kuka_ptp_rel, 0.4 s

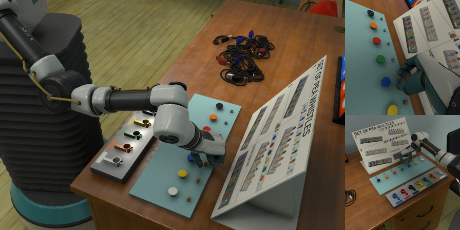R joints 45 26 62 45 -74 -40, 625 -393 28, 3 2 -100, 88 47 3, 17, tips 15 31 125, 24 63 125, 7 63 125, -10 40 66, -22 39 59. Torso joints 282. Camera 570 -971 701, -5 75 -66, 100 7 0

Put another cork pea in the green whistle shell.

PTP_REL {A1 0.02, A2 0.11, A3 -0.54, A4 0.69, A5 0.23, A6 -1.53}
GRIP(5.1)
SET_thumb({thumb_x 0.1, thumb_y 7.8, thumb_z 0.0})
SET_index({index_x 0.0, index_y -5.0, index_z 0.0})
SET_middle({middle_x 0.0, middle_y -6.0, middle_z 0.1})
